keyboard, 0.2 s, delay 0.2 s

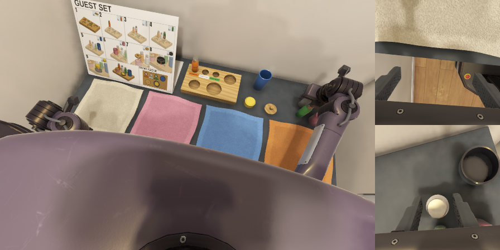R 507 627 371, 19 90 39, 90 0 -43, 46. L -388 634 202, 0 100 0, 97 0 -24, 110. Base. Head 14 68. Camera 1477, 0 93 38, 100 0 0

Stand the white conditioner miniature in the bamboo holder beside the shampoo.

R> d1 x10
